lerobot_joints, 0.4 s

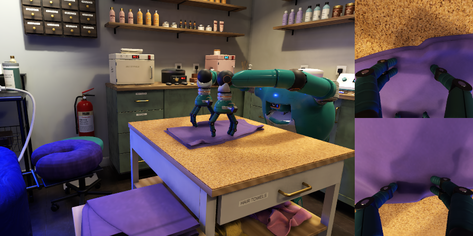R joints 129 38 -79 54 -83 94 -125, 661 -70 809, 0 0 -100, 98 -19 0, 69, tips 0 -44 145, 12 42 146, -12 42 146. L joints 135 37 -96 42 -69 88 22, 692 105 808, 1 0 -100, 98 -19 1, 69, tips 0 43 146, 12 -42 147, -12 -42 146. Torso joints 268. Base. Camera 1409 848 1102, -53 -82 -22, -84 54 1
{"right_j1.pos": 129.2, "right_j2.pos": 38.1, "right_j3.pos": -78.6, "right_j4.pos": 54.0, "right_j5.pos": -83.2, "right_j6.pos": 93.9, "right_j7.pos": -124.6, "right_grip.pos": 55, "right_thumb_x.pos": 0.0, "right_thumb_y.pos": -43.8, "right_thumb_z.pos": 145.3, "right_index_x.pos": 11.5, "right_index_y.pos": 42.1, "right_index_z.pos": 146.4, "right_middle_x.pos": -11.5, "right_middle_y.pos": 42.2, "right_middle_z.pos": 146.3, "left_j1.pos": 134.8, "left_j2.pos": 36.6, "left_j3.pos": -96.2, "left_j4.pos": 42.4, "left_j5.pos": -69.4, "left_j6.pos": 88.2, "left_j7.pos": 22.4, "left_grip.pos": 54, "left_thumb_x.pos": 0.0, "left_thumb_y.pos": 43.3, "left_thumb_z.pos": 145.7, "left_index_x.pos": 11.5, "left_index_y.pos": -42.4, "left_index_z.pos": 146.9, "left_middle_x.pos": -11.5, "left_middle_y.pos": -42.4, "left_middle_z.pos": 146.5, "t1.pos": 268.3, "forward.pos": 0.0, "left.pos": 0.0, "turn_left.pos": 0.0}

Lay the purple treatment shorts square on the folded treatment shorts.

{"right_j1.pos": 128.9, "right_j2.pos": 38.1, "right_j3.pos": -78.6, "right_j4.pos": 54.2, "right_j5.pos": -83.3, "right_j6.pos": 93.6, "right_j7.pos": -124.5, "right_grip.pos": 55, "right_thumb_x.pos": 0.0, "right_thumb_y.pos": -43.7, "right_thumb_z.pos": 145.3, "right_index_x.pos": 11.5, "right_index_y.pos": 41.9, "right_index_z.pos": 146.5, "right_middle_x.pos": -11.5, "right_middle_y.pos": 42.0, "right_middle_z.pos": 146.3, "left_j1.pos": 134.5, "left_j2.pos": 36.7, "left_j3.pos": -96.2, "left_j4.pos": 42.9, "left_j5.pos": -69.5, "left_j6.pos": 87.8, "left_j7.pos": 22.7, "left_grip.pos": 54, "left_thumb_x.pos": 0.0, "left_thumb_y.pos": 42.8, "left_thumb_z.pos": 145.7, "left_index_x.pos": 11.5, "left_index_y.pos": -42.3, "left_index_z.pos": 147.0, "left_middle_x.pos": -11.5, "left_middle_y.pos": -42.6, "left_middle_z.pos": 146.6, "t1.pos": 268.3, "forward.pos": 0.0, "left.pos": -0.1, "turn_left.pos": 0.0}
